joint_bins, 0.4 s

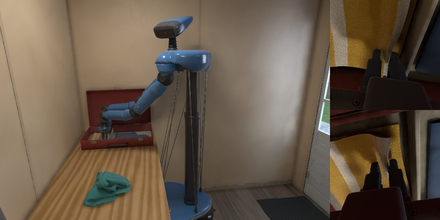R joints -3 37 50 0 -85 84, 649 -189 52, 3 1 -100, -99 -14 -3, 16. L joints -23 38 47 -1 -84 -59, 610 -4 52, 3 0 -100, -99 -15 -3, 15. Torso joints 735. Base. Camera 34 1678 785, 4 -96 -27, -100 -3 -2

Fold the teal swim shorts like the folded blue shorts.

127 124 160 127 101 129 44 129 125 160 128 102 127 42 128 128 128 128
